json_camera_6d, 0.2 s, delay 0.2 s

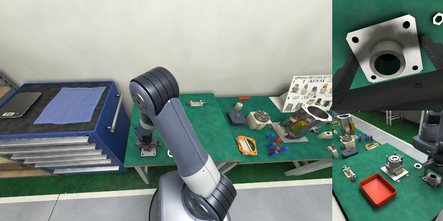R -109 240 762, 0 64 77, 100 -4 4, 101. Base. Head -3 50. Camera 753, 0 -64 -77
{"arm": {"position": [-0.109, 0.240, 0.762], "rotation": [-0.054, -0.768, 0.638, 0.999, -0.040, 0.036], "gripper": 0.101}, "base": [0.000, 0.000, 0.000], "head": [-0.052, 0.872]}

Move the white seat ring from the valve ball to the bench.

{"arm": {"position": [-0.109, 0.232, 0.752], "rotation": [-0.054, -0.769, 0.637, 0.999, -0.040, 0.036], "gripper": 0.104}, "base": [0.000, 0.000, 0.000], "head": [-0.050, 0.870]}
